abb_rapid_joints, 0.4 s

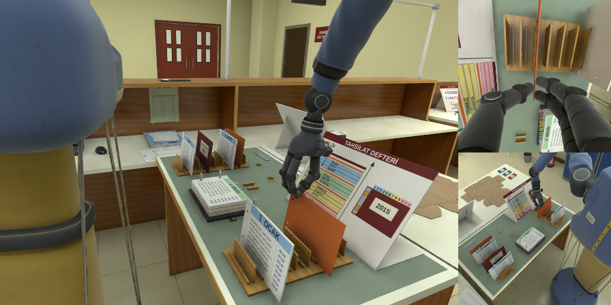R joints 71 127 -119 124 -50 -7 -26, 65 -683 960, -4 13 -99, -27 95 13, 1, tips 0 -13 177, 15 11 179, -15 10 179. Torso joints 922. Base. Camera -664 -379 1333, 94 -12 -33, -12 -99 3
MoveAbsJ [71.4,127.1,-118.9,124.4,-49.9,-6.6,-25.9], vmax, fine, tool0;
g_MoveTo 0.7;
Set_thumb [0.0,-12.7,176.9];
Set_index [15.2,10.9,178.7];
Set_middle [-15.2,10.1,178.8];
Set_torso [922.2];
Set_base [0.0,0.0,0.0];

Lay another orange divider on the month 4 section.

MoveAbsJ [70.5,128.2,-116.5,125.0,-51.2,-5.0,-26.4], vmax, fine, tool0;
g_MoveTo 0.0;
Set_thumb [0.0,10.3,165.0];
Set_index [15.2,-7.4,169.9];
Set_middle [-15.2,-9.2,169.5];
Set_torso [923.0];
